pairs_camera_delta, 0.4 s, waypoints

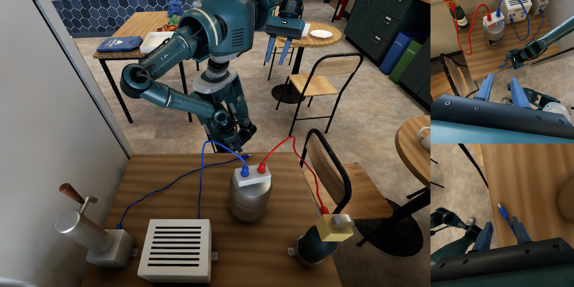R 108 9 872, 45 60 66, 0 74 -67, 42. L 202 -286 660, -22 90 38, -85 -37 37, 36. Base. Camera 1487, -4 -67 -74

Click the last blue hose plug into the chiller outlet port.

R: position x=+29 y=+16 z=+16 rotation rx=+0.0 ry=+0.0 rz=-0.5 | L: position x=+0 y=+0 z=+0 | base forward=+0 left=+0 turn_left=+0.0
